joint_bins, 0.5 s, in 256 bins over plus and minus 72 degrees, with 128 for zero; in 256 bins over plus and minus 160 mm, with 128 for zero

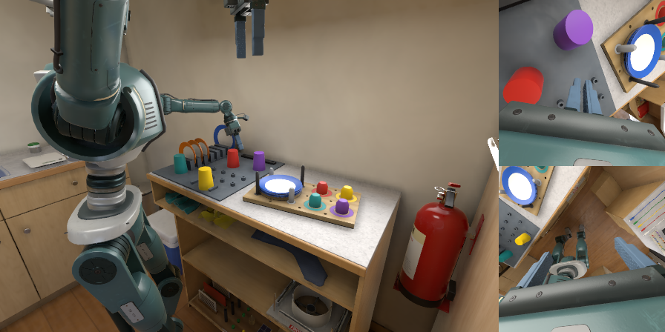R joints 157 39 -121 94 -40 105 -133, 360 -209 1374, 0 0 -100, 0 -100 0, 110. L joints 43 70 -48 89 94 -68 8, 487 380 977, 24 -37 -90, -9 -93 36, 7. Torso joints 489. Base. Camera 200 -749 1341, 26 89 -37, 96 -29 -2

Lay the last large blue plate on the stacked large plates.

128 128 128 128 128 128 128 255 128 142 131 126 119 125 93 20 128 128 128 128
